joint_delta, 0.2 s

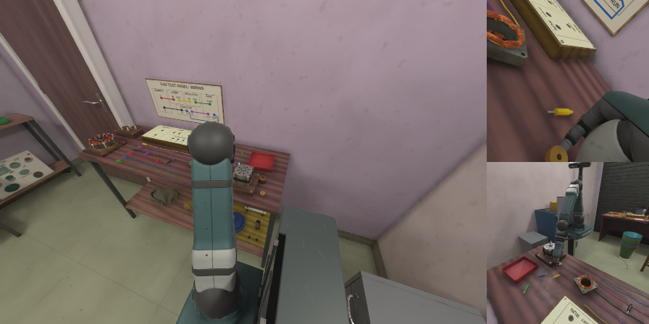R joints 70 25 110 8 0, 264 -531 30, 0 0 -100, 34 -94 0, 12, tips 15 26 125, 16 61 126, 7 45 63. Torso joints 486. Base. Head -72 39. Camera -33 91 650, 24 -74 -63, -95 -31 0

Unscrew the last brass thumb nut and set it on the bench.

R500512504483500488t501511498i501490497m500500500 B500500500
